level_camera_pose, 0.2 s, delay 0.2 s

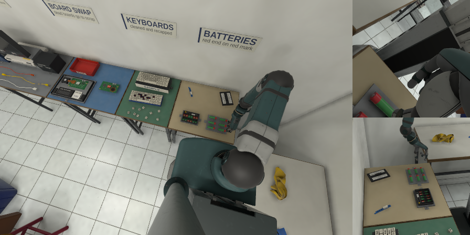R 383 978 319, -19 98 10, -25 5 -97, 26, tips 15 19 124, 15 75 125, 6 43 74. Camera 1077, 0 93 37, 100 0 0
R596745330481598510475505403026t500500500i500500500m500500500

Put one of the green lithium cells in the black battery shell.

R596751330481598510475505403026t500499500
